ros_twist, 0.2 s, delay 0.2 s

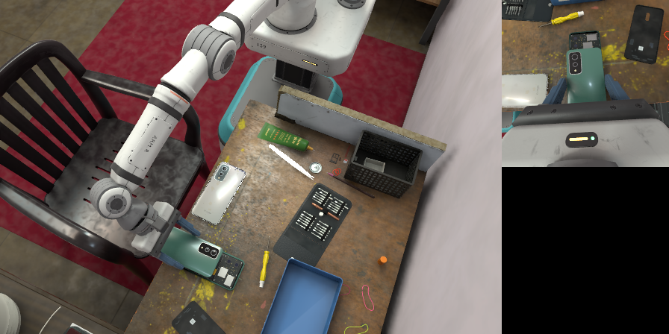R 817 45 37, 0 65 -76, 100 1 1, 74. Camera 974 274 984, -39 -17 -90, -41 91 1

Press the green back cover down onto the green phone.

twist: {linear: {x: 0.004, y: 0.118, z: -0.007}, angular: {x: 0.01, y: 0.00, z: -0.03}}
gripper: {position: 0.068}
